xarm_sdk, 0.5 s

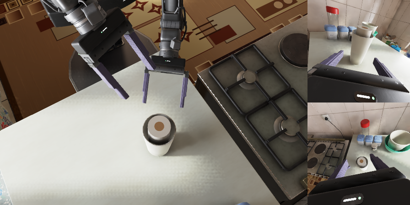R 635 -133 409, 65 24 -72, 35 -94 0, 82. L 613 -41 129, 74 -57 -37, -61 -79 0, 110. Camera 901 -243 936, -34 20 -92, 51 86 0
right.set_servo_cartesian([635.3, -133.3, 408.6, -179.7, -43.6, 20.1])
right.set_gripper_position(630)
left.set_servo_cartesian([613.1, -41.2, 129.4, 179.8, -68.6, -37.6])
left.set_gripper_position(850)

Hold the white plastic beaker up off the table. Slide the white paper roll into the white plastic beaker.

right.set_servo_cartesian([635.8, -133.3, 408.4, -179.7, -43.6, 20.1])
left.set_servo_cartesian([600.3, -31.9, 135.6, 179.5, -68.7, -37.6])
